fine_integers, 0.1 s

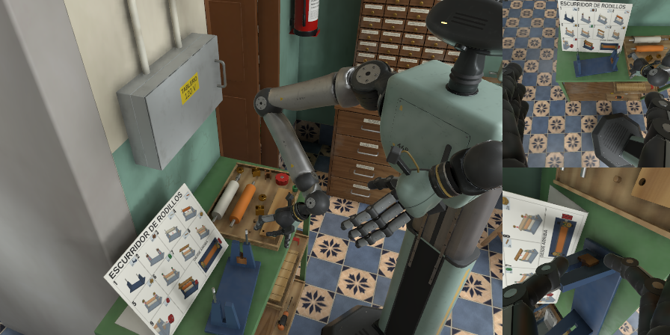R 378 -338 140, 51 -51 -69, -66 28 -70, 38, tips 0 -29 145, 23 100 131, 0 27 147, -23 101 131. L 415 89 621, 40 -62 -68, -85 -53 -2, 126, tips 0 76 145, 23 -74 147, 0 -74 147, -23 -74 147. Base. Camera 890 467 1195, -39 -67 -63, -85 53 -3
37811,-33812,13991,-13662,23515,-11269,3819,0,-2888,14492,2303,10009,13144,0,2701,14667,-2303,10073,13091,41481,8941,62120,22514,-12553,10037,12610,0,7575,14485,2303,-7408,14653,0,-7408,14653,-2303,-7408,14653,0,0,0

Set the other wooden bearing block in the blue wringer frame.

36123,-35497,13483,-10227,24902,-9603,3819,0,-2902,14492,2303,10329,12829,0,2761,14661,-2303,10325,12847,41461,8947,62123,22517,-12557,10050,12610,0,7576,14485,2303,-7410,14652,0,-7410,14652,-2303,-7410,14652,-6,-3,-4
